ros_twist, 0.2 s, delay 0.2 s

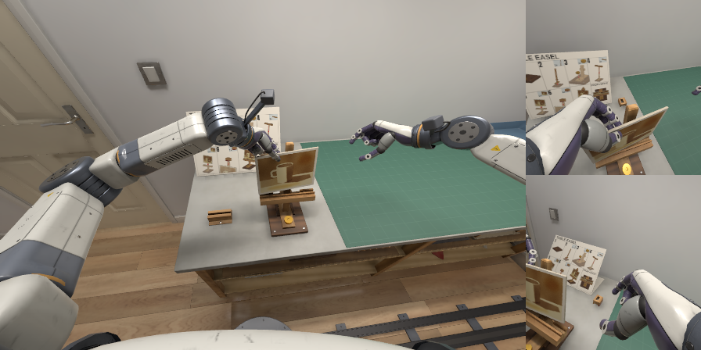R 575 -288 290, 10 54 -84, 94 22 25, 33, tips 15 13 124, 15 80 126, 6 43 74, -10 40 66, -21 39 60. L 540 -30 286, -6 -63 -78, -97 -13 19, 1, tips 15 -37 124, 24 -53 125, 6 -52 125, -10 -43 56, -22 -41 51. Base. Camera 130 2 630, 69 1 -72, 2 -100 0

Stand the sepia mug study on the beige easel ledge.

right_twist: {linear: {x: 0.000, y: 0.000, z: 0.000}, angular: {x: 0.00, y: 0.00, z: 0.00}}
right_gripper: {position: 0.033}
right_thumb: {thumb_x: 0.000, thumb_y: 0.000, thumb_z: 0.000}
right_index: {index_x: 0.000, index_y: 0.000, index_z: 0.000}
right_middle: {middle_x: 0.000, middle_y: 0.000, middle_z: 0.000}
right_ring: {ring_x: 0.000, ring_y: 0.000, ring_z: 0.000}
right_little: {little_x: 0.000, little_y: 0.000, little_z: 0.000}
left_twist: {linear: {x: 0.005, y: 0.002, z: -0.002}, angular: {x: -0.12, y: 0.00, z: -0.15}}
left_gripper: {position: 0.000}
left_thumb: {thumb_x: 0.000, thumb_y: 0.000, thumb_z: 0.000}
left_index: {index_x: 0.000, index_y: 0.000, index_z: 0.000}
left_middle: {middle_x: 0.000, middle_y: 0.000, middle_z: 0.000}
left_ring: {ring_x: 0.000, ring_y: 0.000, ring_z: 0.000}
left_little: {little_x: 0.000, little_y: 0.000, little_z: 0.000}
cmd_vel: {linear: {x: 0.000, y: 0.000}, angular: {z: 0.00}}
